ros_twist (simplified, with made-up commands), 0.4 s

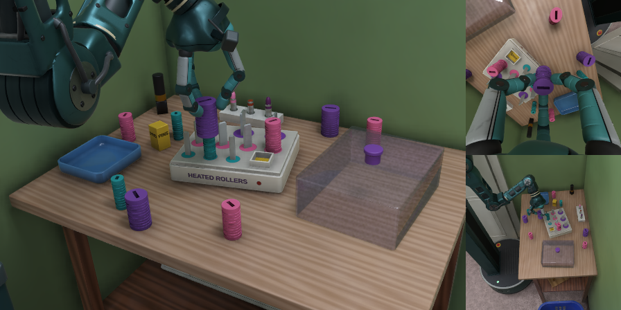R 404 -22 975, 0 0 -100, -46 89 0, 30, tips 0 -23 152, 20 11 152, -21 12 152. Camera -260 -420 1309, 77 41 -49, 44 -89 -5

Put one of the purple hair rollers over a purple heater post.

twist: {linear: {x: 0.138, y: 0.011, z: 0.001}, angular: {x: 0.00, y: 0.00, z: 0.68}}
gripper: {position: 0.016}
thumb: {thumb_x: 0.000, thumb_y: 0.000, thumb_z: 0.000}
index: {index_x: 0.000, index_y: 0.000, index_z: 0.000}
middle: {middle_x: 0.000, middle_y: 0.000, middle_z: 0.000}
